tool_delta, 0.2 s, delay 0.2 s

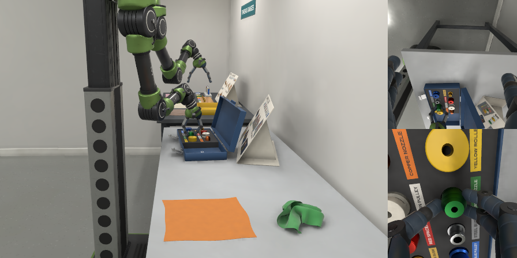R -9 474 1809, -8 100 0, -99 -8 -12, 23, tips 0 -20 145, 12 21 146, -12 19 146. L 38 238 2313, 0 98 -20, 100 0 -1, 126, tips 0 75 145, 12 -74 147, -12 -74 147. Base. Camera 1351, 0 24 97, 100 -1 0

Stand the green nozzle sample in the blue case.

R500499505500500500485t500512496i500489496m500490496 L500500500 B500500500
